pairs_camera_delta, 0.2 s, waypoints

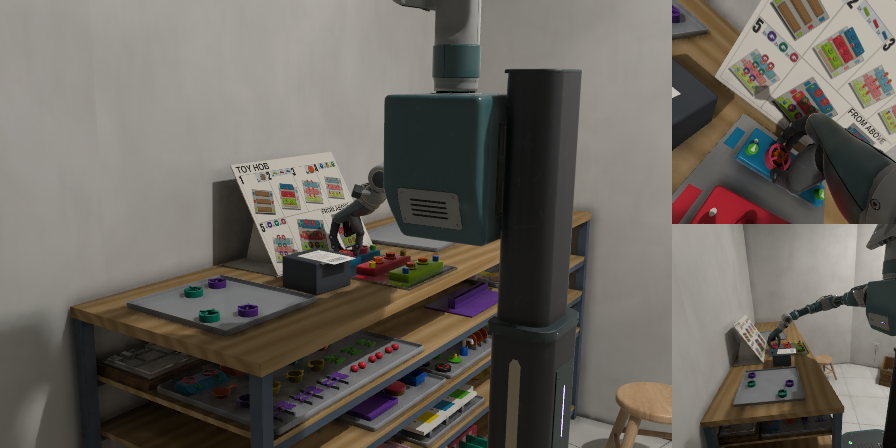R 29 66 1900, 1 98 20, -83 -10 56, 34, tips 14 21 124, 25 70 125, 6 70 125, -10 43 56, -22 42 51. Base. Camera 484, 0 -98 -20

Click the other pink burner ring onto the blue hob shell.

position x=+0 y=+1 z=+0 rotation rx=-0.1 ry=+0.0 rz=-0.1 grip=+1 thumb thumb_x=+0 thumb_y=-1 thumb_z=+0 index index_x=+0 index_y=+1 index_z=+0 middle middle_x=+0 middle_y=+1 middle_z=+0 ring ring_x=+0 ring_y=+0 ring_z=+0 little little_x=+1 little_y=-1 little_z=+1 | base forward=+0 left=+0 turn_left=+0.0
